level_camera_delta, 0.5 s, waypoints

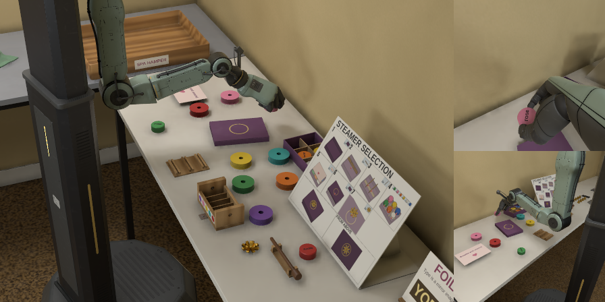R 149 1291 2234, 25 84 49, 88 1 -48, 24, tips 19 27 148, 20 86 149, 8 53 78, -14 51 69. Base. Camera 1390, 0 55 83, 100 0 0

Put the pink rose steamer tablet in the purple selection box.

R604514395511489494485t501506499i501494499m500500500r500500500 B500500500
